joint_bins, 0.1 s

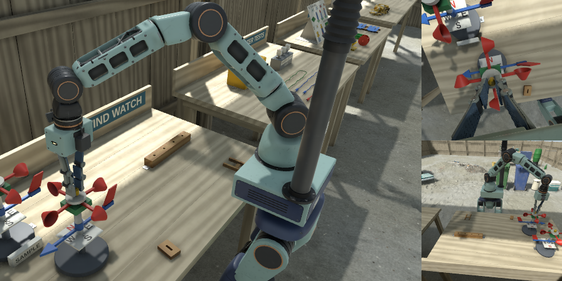R joints -38 42 19 77 -14 63 56, 413 447 259, 1 1 -100, 4 -100 -1, 17. Torso joints 421. Base. Camera -249 1006 919, 39 -76 -52, -86 -50 9

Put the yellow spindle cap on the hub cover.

128 129 128 129 128 126 128 15 128 128 128 128
